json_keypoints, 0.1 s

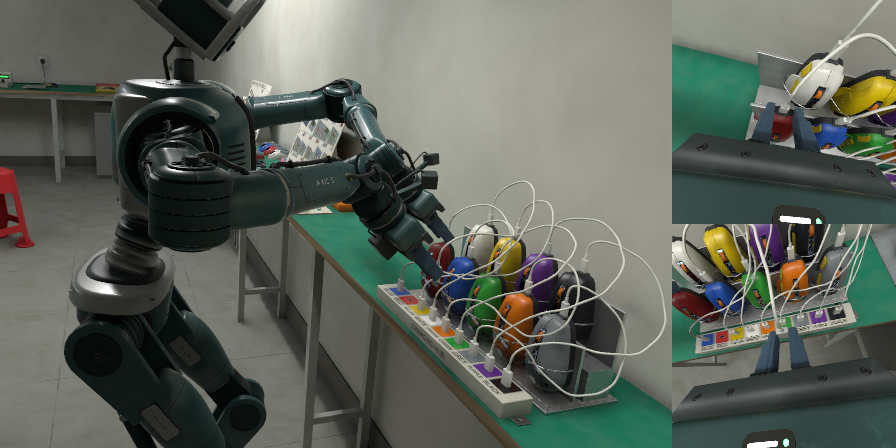R 455 -277 975, 67 18 -72, 25 -97 0, 15. L 549 -18 955, 68 18 -71, 26 -97 0, 26. Base. Camera 190 -1158 1307, 12 95 -28, 99 -10 7
{"right": {"points": [374.7, -298.6, 1060.9, 451.0, -260.7, 974.5, 459.8, -294.2, 974.6]}, "left": {"points": [466.9, -40.2, 1039.3, 554.9, -40.5, 954.5, 543.2, 3.7, 954.5]}, "base": [0.0, 0.0, 0.000]}

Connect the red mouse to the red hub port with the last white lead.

{"right": {"points": [374.7, -298.6, 1060.7, 452.8, -267.7, 974.4, 457.9, -287.1, 974.4]}, "left": {"points": [464.7, -40.4, 1041.3, 552.6, -40.6, 956.5, 540.9, 3.6, 956.5]}, "base": [0.1, 0.3, 0.000]}
